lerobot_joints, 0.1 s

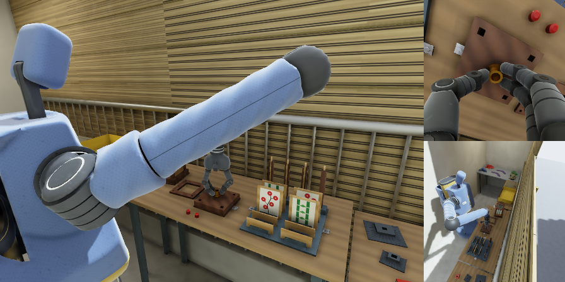R joints 119 32 -117 125 -66 15 55, 610 -106 60, -1 1 -100, -58 81 2, 17, tips 0 -20 176, 15 20 178, -15 21 179. Torso joints 502. Base. Camera -55 -762 595, 67 68 -31, 70 -71 -4
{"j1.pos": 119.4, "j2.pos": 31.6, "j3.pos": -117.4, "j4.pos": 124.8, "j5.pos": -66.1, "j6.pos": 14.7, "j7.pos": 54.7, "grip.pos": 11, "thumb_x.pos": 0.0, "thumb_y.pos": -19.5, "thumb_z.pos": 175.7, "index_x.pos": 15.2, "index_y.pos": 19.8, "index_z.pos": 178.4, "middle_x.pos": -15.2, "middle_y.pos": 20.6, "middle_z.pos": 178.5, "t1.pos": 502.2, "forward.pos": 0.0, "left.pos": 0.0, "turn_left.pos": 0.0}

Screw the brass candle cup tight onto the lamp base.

{"j1.pos": 118.7, "j2.pos": 31.9, "j3.pos": -116.2, "j4.pos": 125.0, "j5.pos": -67.4, "j6.pos": 14.2, "j7.pos": 78.1, "grip.pos": 2, "thumb_x.pos": 0.0, "thumb_y.pos": -0.4, "thumb_z.pos": 167.2, "index_x.pos": 15.2, "index_y.pos": 2.2, "index_z.pos": 171.4, "middle_x.pos": -15.2, "middle_y.pos": 3.1, "middle_z.pos": 172.1, "t1.pos": 502.1, "forward.pos": 0.0, "left.pos": 0.2, "turn_left.pos": 0.0}
